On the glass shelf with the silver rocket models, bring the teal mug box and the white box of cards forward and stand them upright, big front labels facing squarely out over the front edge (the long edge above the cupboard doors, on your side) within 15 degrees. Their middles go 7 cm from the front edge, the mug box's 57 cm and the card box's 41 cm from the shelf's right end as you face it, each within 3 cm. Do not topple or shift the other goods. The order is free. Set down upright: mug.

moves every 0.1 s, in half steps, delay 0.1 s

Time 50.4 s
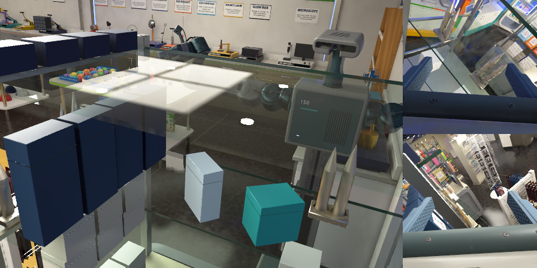C523 R466558538427514434445546570110e498599649 L756552407507536407412458477110e794581522

R579582419469478459500e472632401
R581578415466478455500
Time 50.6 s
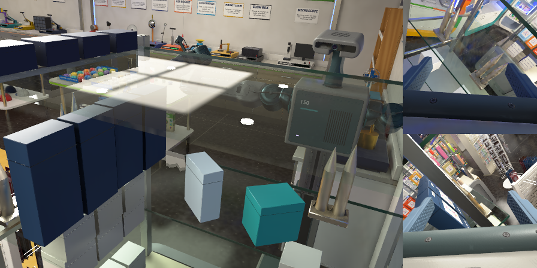C523 R473565530433515428447558562110e495610642 L756552408507536407413458477110e794580522

R581576411466480449500
R583572407464482441500
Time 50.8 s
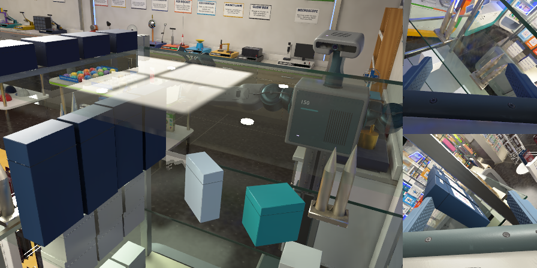C523 R480572523440516422452571552110e494623631 L756552408507536407413458477110e794580522

R585566407466484433500
R585556407469488427500
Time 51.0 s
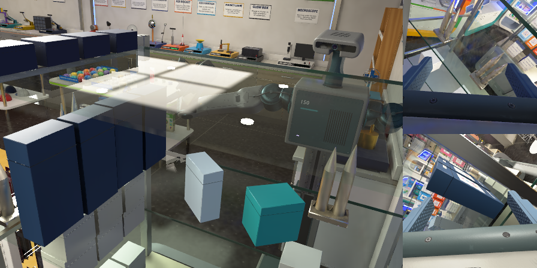C523 R486579515447518417463583541110e496636617 L756552407507536407413458477110e794580522

R585548405473490423500
R584540401479492421500
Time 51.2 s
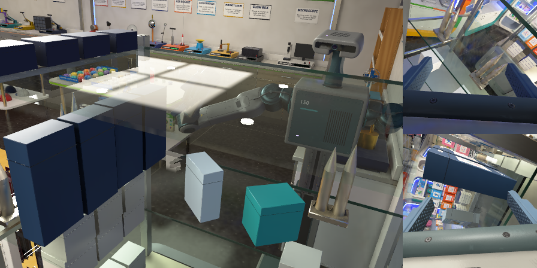C523 R493584506454521414481593532110e500646601 L756552407507536407413458476110e794581522

R586536397487492418500
R586530393493492418500
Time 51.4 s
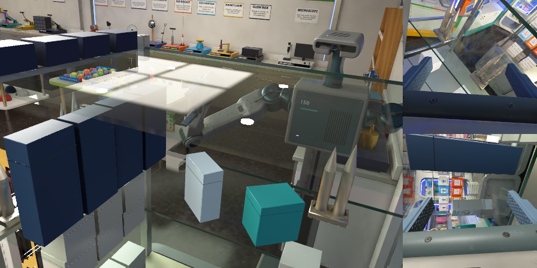C523 R500587497462525411503597526110e507654584 L756552407507536407413458476110e794581522

R588524389499494418500
R586520387503496420500
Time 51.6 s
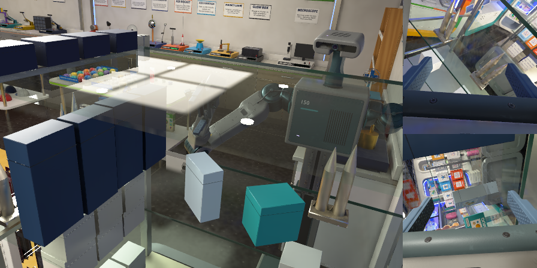C523 R507590488471531410526594524110e516657567 L756552407507536407413458476110e795581522

R586518387509496424500
R582518387511498428500
